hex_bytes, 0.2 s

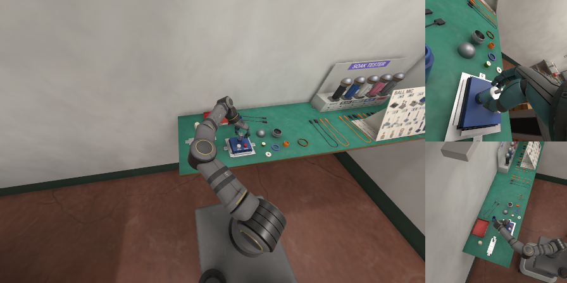R 163 602 537, 0 100 0, 93 0 -36, 35, tips 12 15 104, 20 63 105, 6 63 105. Base. Camera 1470, 0 78 63, 100 0 0

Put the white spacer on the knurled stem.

8018027218008008007C17FC7D88017FA82F8007FF825800800800800
